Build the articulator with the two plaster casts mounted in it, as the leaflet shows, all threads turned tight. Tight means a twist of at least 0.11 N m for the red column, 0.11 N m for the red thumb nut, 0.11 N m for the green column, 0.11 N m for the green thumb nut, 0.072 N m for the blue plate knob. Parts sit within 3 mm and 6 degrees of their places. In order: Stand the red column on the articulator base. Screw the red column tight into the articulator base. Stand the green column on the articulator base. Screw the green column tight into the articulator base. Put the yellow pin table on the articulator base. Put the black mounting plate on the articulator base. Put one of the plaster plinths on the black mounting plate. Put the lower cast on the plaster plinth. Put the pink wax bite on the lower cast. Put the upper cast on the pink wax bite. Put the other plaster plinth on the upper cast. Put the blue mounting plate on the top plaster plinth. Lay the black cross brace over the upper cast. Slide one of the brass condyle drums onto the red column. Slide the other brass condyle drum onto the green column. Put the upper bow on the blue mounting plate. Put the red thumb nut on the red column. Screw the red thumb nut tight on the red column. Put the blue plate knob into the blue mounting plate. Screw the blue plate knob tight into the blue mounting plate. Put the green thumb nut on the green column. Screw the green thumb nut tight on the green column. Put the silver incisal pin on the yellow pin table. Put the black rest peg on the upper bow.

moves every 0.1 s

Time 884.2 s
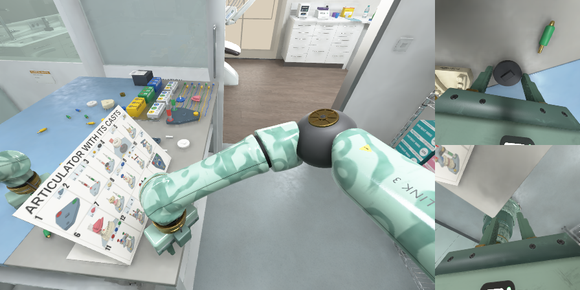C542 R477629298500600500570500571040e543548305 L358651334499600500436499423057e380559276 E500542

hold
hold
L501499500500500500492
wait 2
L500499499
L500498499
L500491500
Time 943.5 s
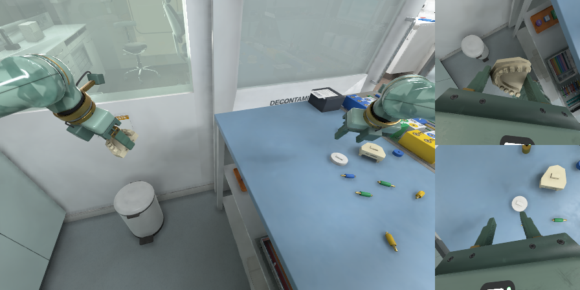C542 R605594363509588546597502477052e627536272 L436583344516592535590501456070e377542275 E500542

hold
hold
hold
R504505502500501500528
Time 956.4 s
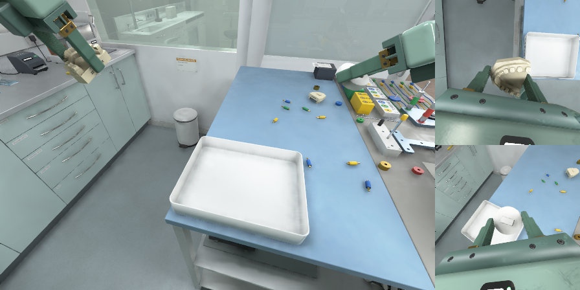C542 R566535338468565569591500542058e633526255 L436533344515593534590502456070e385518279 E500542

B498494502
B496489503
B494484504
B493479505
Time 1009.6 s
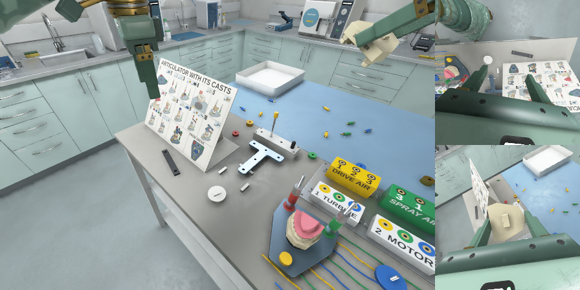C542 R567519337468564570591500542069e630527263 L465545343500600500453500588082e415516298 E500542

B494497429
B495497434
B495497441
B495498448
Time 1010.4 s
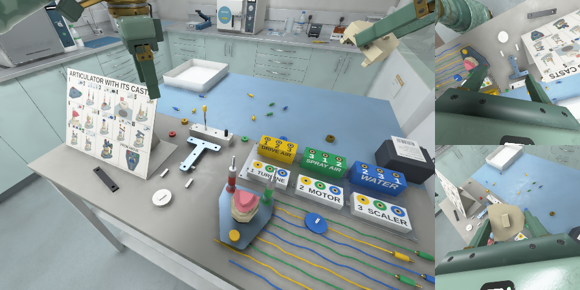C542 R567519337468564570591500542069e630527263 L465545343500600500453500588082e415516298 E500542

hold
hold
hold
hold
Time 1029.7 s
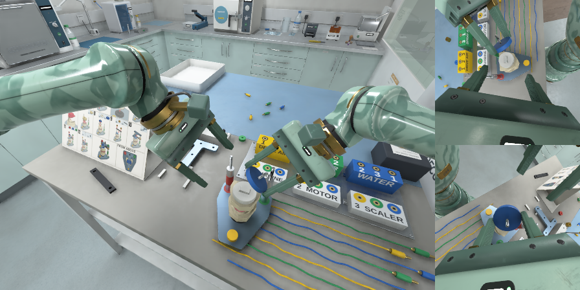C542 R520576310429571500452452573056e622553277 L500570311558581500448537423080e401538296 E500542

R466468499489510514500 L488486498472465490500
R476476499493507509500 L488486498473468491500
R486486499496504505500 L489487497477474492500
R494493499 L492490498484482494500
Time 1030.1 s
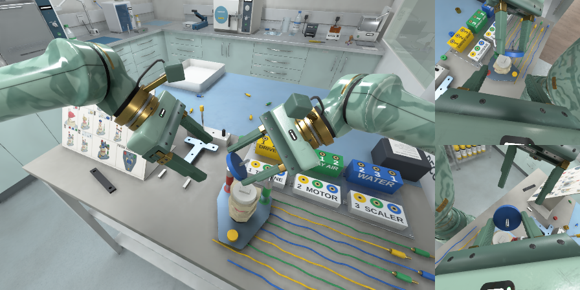C542 R510568310421562500464454581056e618552282 L495564310569572500492507401080e391537289 E500542

R499498500 L495494499490489496500
L498497499495495498500
hold
hold
hold
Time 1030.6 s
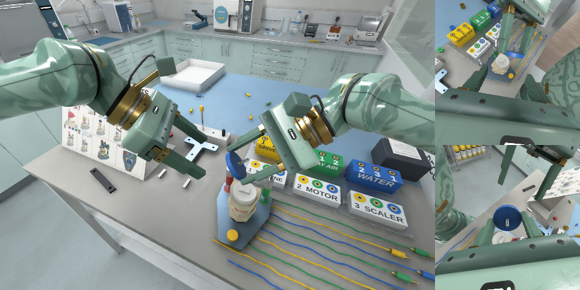C542 R510567310421562500464454581056e618552282 L494563310571571500499500400080e389537287 E500542

hold
R501506501498502495500
R502513503496504488500
R504520506494507477500
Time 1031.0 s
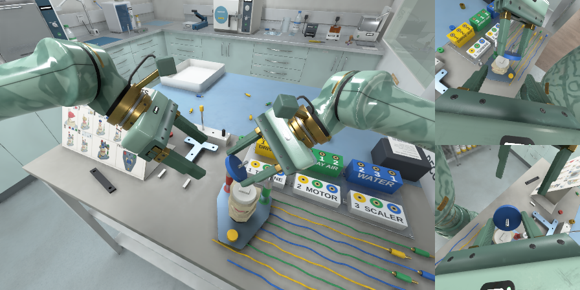C542 R511572311430571500463463585056e616550284 L495563310571571500499500400080e388537287 E500542

R507525507492511468500
R509526507492514464500
R511526507493516462500
R510524506496515465500
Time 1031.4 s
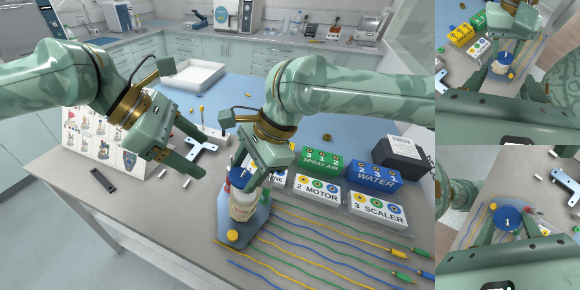C542 R515583314477597500471493595056e601534296 L495563310571571500499500400080e389537287 E500542

R508521504498513471500
R505517502500508482500
R503512500500503492500
R502506499500501498500
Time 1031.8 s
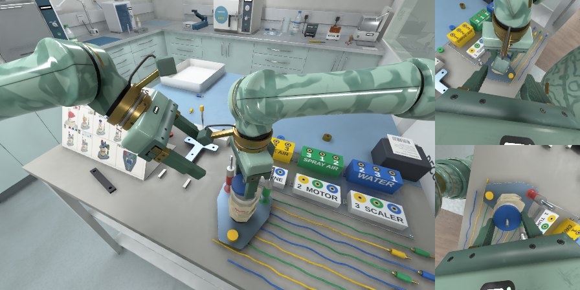C542 R517590315500600500480500598056e587527301 L495563310571571500499500400080e389537287 E500542

hold
R499500499
hold
hold
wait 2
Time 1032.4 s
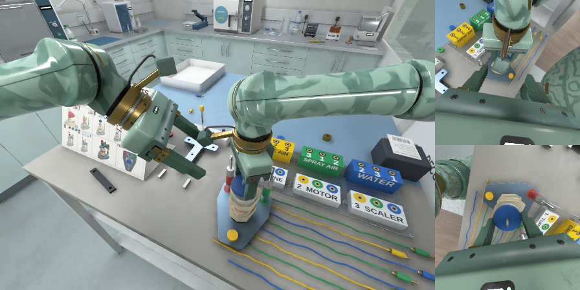C542 R517591315500600500480500598056e587528301 L495563310571571500499500400080e389537287 E500542

R502504500
R504508500
R503509500
R501508500
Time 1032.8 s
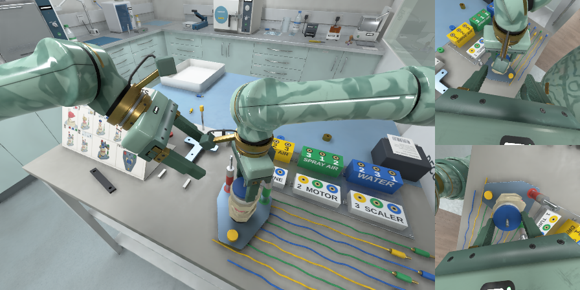C542 R518594315499600500480500598056e588530301 L495563310571571500499500400080e389537287 E500542

R500506500
R500504499
R499502499
hold
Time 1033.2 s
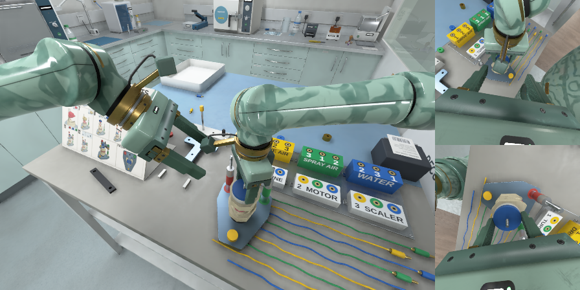C542 R518595315499600501480499598056e588531301 L495563310571571500499501400080e389537287 E500542

R498501500
hold
hold
hold
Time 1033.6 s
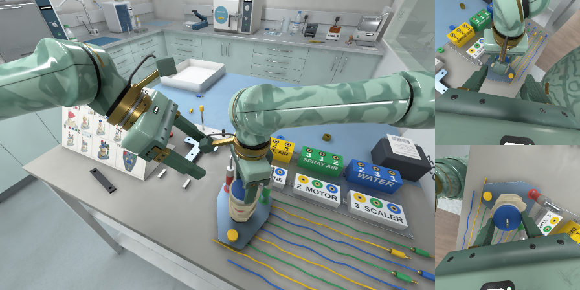C542 R517595316500600500480500598056e588531301 L495563310571571500499500400080e389537287 E500542

R499501500500500500514
hold
hold
R500500499
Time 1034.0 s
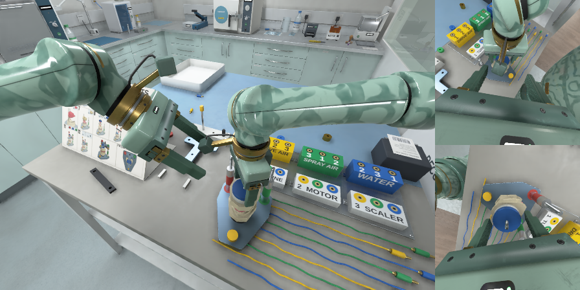C542 R517596316500600500480500598070e587531301 L495563310571571500499500400080e389537287 E500542

hold
hold
hold
R500498500
R500497499500500500481
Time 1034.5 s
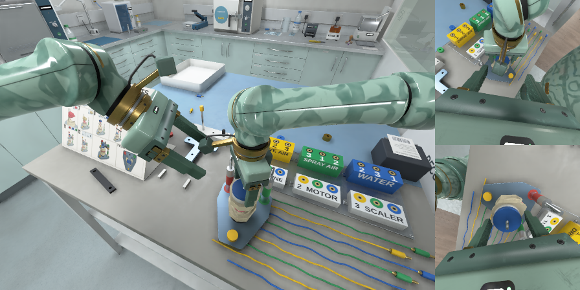C542 R517596316500600500480500598070e587531301 L495563310571571500499500400080e389537287 E500542

R500498499
hold
hold
hold
R501500500500500500493
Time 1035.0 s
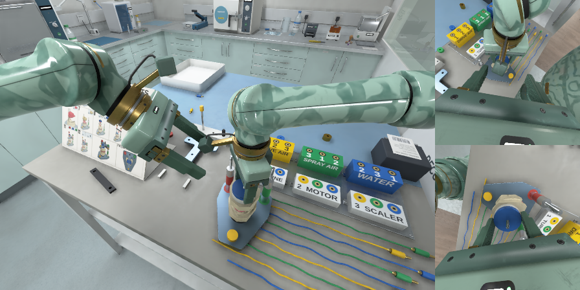C542 R517595315500600500480500598056e587531301 L495563310571571500499500400080e389537287 E500542

R502500500
R502500499
R502500499
hold
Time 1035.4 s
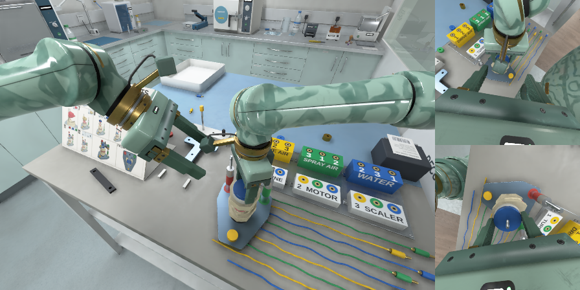C542 R518595315500600500480500598056e588531301 L495563310571571500499500400080e389537287 E500542

R501500500500500500514
hold
hold
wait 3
R500499499500500500481
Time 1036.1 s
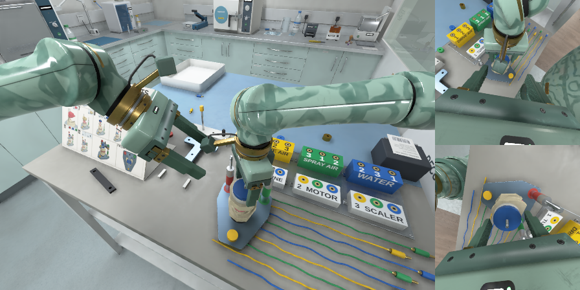C542 R518595315500600500480500598070e588531301 L495563310571571500499500400080e389537287 E500542

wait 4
R500500500500500500493
hold
hold
hold
R499500500
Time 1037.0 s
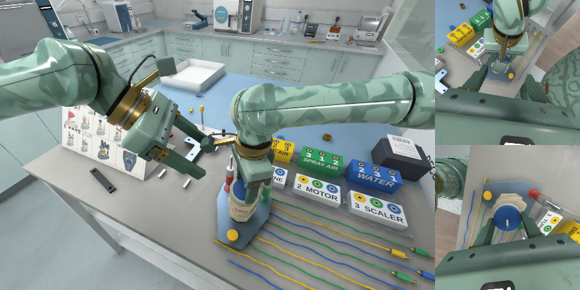C542 R518595315500600500480500598056e588531301 L495563310571571500499500400080e389537287 E500542

R498500500
hold
R498500499
hold
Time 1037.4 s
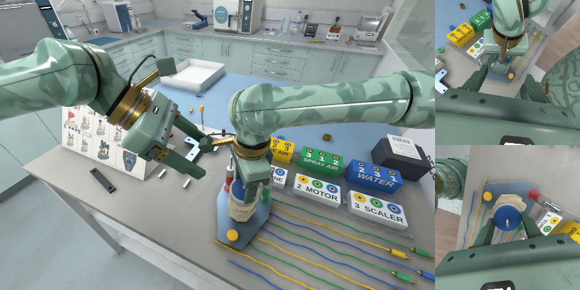C542 R517595315500600500480500598056e587531301 L495563310571571500499500400080e389537287 E500542

R499500500
R499500500500500500514
hold
hold
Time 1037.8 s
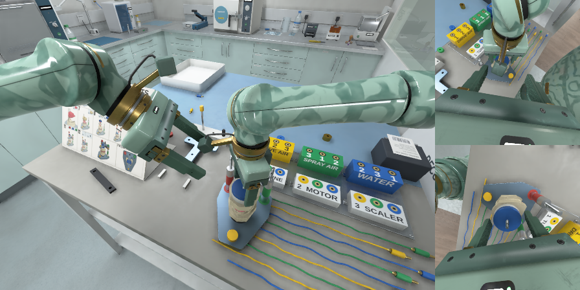C542 R517595316500600500480500598070e587531301 L495563310571571500499500400080e389537287 E500542

hold
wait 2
R500486499 L493503503500500500465
R501474499 L484509507
R500472500 L470516512
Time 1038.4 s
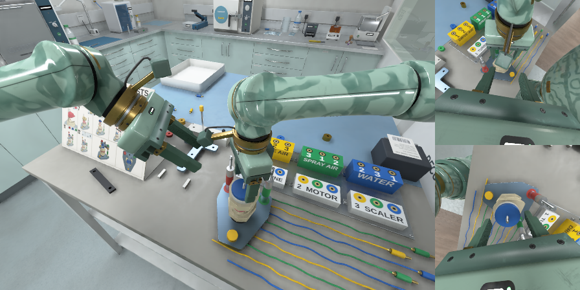C542 R517590315500600500480500598070e587527301 L491565312571571500499500400045e386539285 E500542

R499476500 L459522516
R499486500 L454526519501501502500
R500495499 L450528521502503505500
L450529520506507511500e491501488
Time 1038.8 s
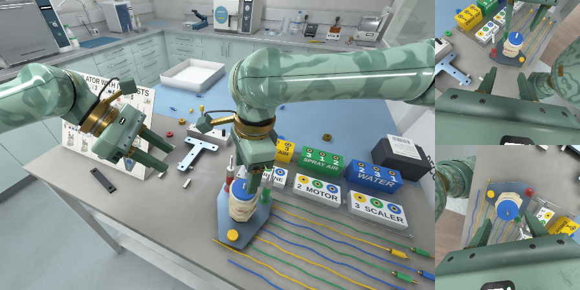C542 R517583315500600500480500598070e587522300 L472576320569573499497502400045e378545276 E500542

L449530520510512518500
L447530520511517524500
L445530520511519527500
L446530520510521528500
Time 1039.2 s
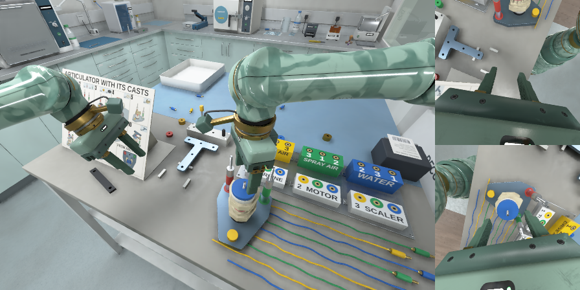C542 R517583315500600500480500598070e587522300 L448589329543590499471512405045e378544275 E500542

L445529521508522528500
L445528522505521526500
L447527521503518522500
L448527521502512515500
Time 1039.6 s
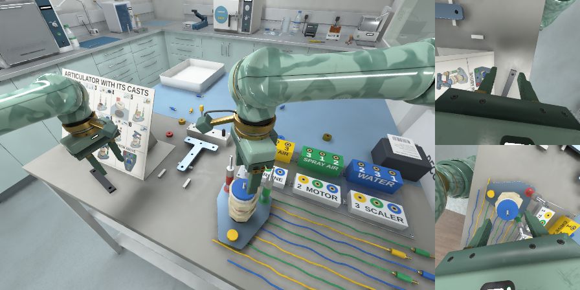C542 R517583315500600500480500598070e587522300 L424602338507600499440503420045e381546279 E500542

L451527520502506508500
L458528517e501510500
L467527514501500502500
L482521508
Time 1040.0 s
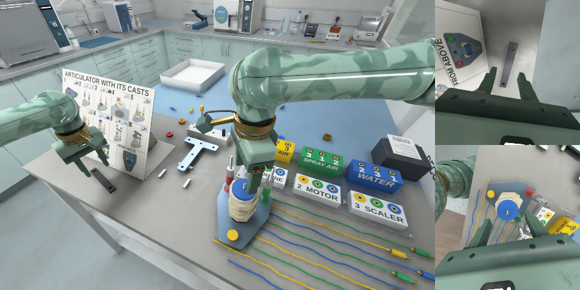C542 R517583315500600500480500598070e587522300 L406614346500600499436500423045e382551279 E500542

R501500500 L494515504
L500508501
hold
hold
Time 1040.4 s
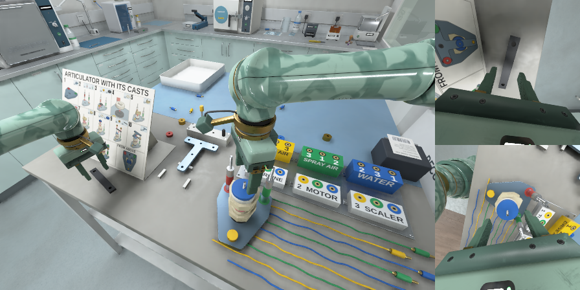C542 R517583315500600500480500598070e587522300 L404619347500600500436500423045e382553279 E500542

hold
hold
L501505500
L501510500
L500516499500501500500
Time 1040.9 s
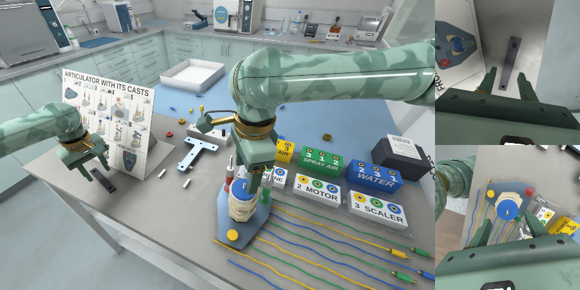C542 R517583315500600500480500598070e587522300 L404621347500600500436500423045e382554280 E500542

L500518499
L500515499
L500509500
hold
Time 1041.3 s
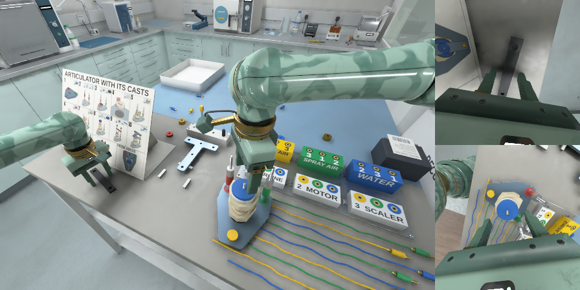C542 R517583315500600500480500598070e587522300 L404628347500600500436500424045e383557280 E500542

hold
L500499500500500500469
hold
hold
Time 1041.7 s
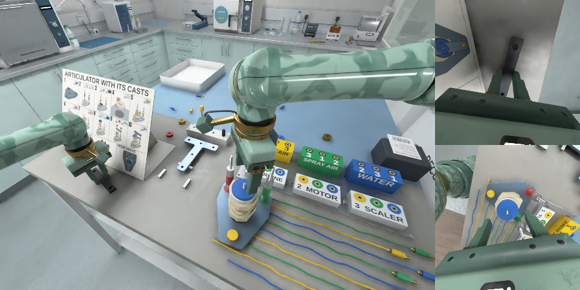C542 R517583315500600500480500598070e587522300 L404628347500600500436500423021e384557280 E500542

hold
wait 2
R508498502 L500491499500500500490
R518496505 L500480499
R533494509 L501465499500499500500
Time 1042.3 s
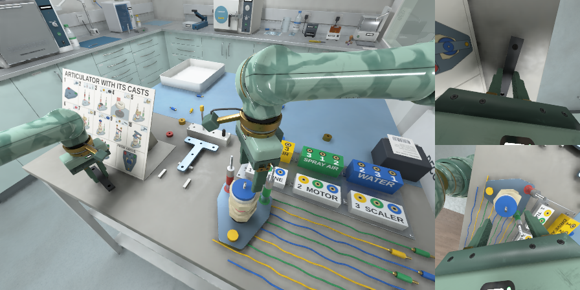C542 R521582317500600500480500598070e591522298 L404624347500600500436500423022e383556279 E500542

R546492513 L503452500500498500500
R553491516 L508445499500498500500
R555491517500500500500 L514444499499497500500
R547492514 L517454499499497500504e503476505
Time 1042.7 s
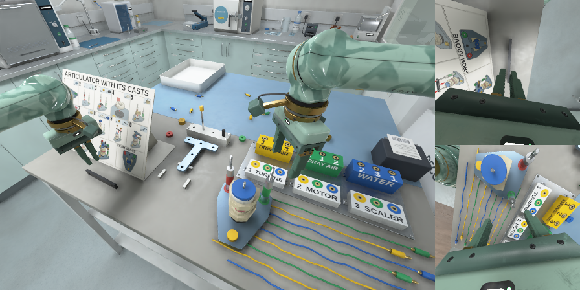C542 R543579323499600500480500598070e607524289 L408601347500600500438500421011e381546280 E500542

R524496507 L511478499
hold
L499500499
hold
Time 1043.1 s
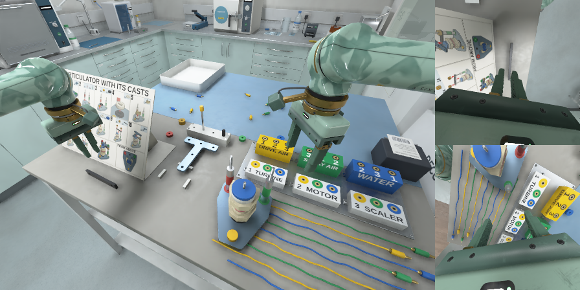C542 R549578325500600500480500598070e611525287 L410596346500600500439500420015e382543280 E500542

hold
L500500499500500500533
L497505499500499500500
L494512498500497500500
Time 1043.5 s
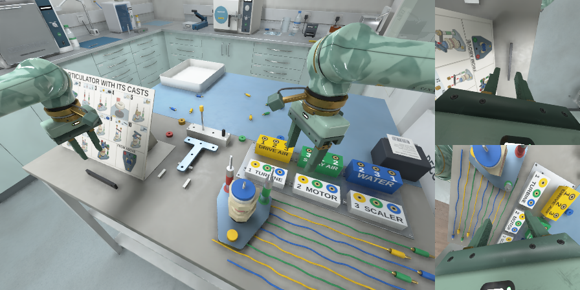C542 R549578325500600500480500598070e610525287 L410597346500600500440500420047e382543280 E500542

L490522496500495500500
L487530494500493500500
L486533494500492500500
L488532495501492500500
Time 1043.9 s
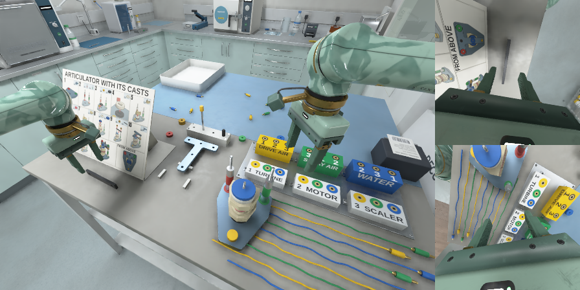C542 R549578325500600500480500598070e610525287 L405609344500600499448499415048e380548278 E500542

L492529496501493500500
L496524498500495500500
L499519499
L500516499
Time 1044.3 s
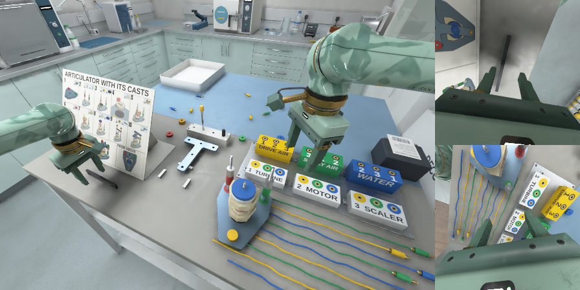C542 R549578325500600500480500598070e610525287 L402620344500600500455500411048e380553277 E500542

L500512499
L500507499
L499503498
L498500496
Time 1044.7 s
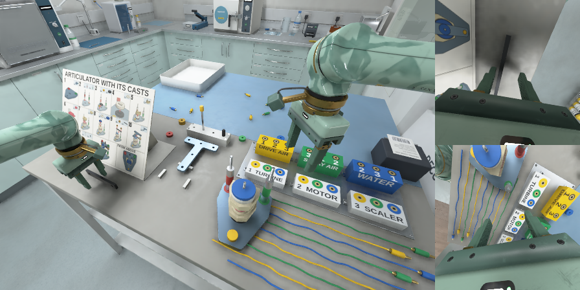C542 R549578325500600500480500598070e610525287 L402624343500600500455500411048e380555276 E500542

L498499495
L498499495
L498499495
L498500495
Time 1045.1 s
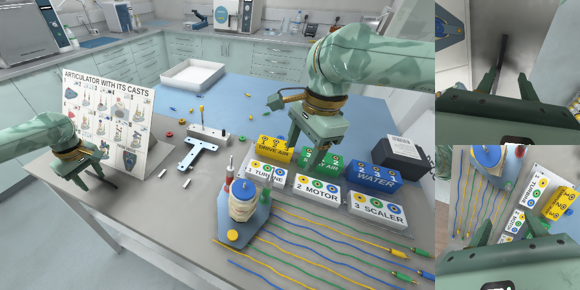C542 R549578325500600500480500598070e610525287 L401624341500600500455500411048e378554275 E500542

L497500495
L497499496
L499499497
hold
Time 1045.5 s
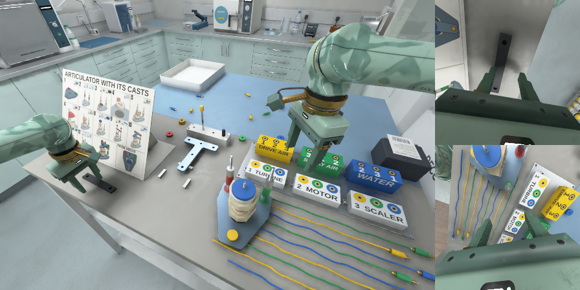C542 R549578325500600500480500598070e610525287 L400624340500600500455500411048e377554273 E500542

hold
hold
hold
L504501508500501500497
L508503515
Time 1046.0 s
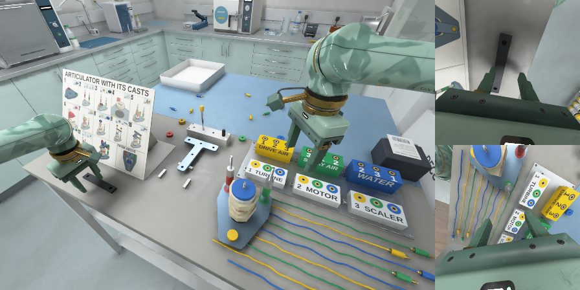C542 R549578325500600500480500598070e610525287 L401624341500600500454500411045e378555275 E500542

L507508511
L503511504
L500508500
hold
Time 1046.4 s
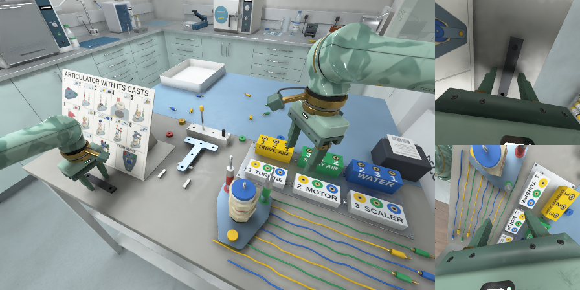C542 R549578325500600500480500598070e610525287 L403628344500600500454500411045e381557277 E500542

hold
L500499500501500500470
hold
hold
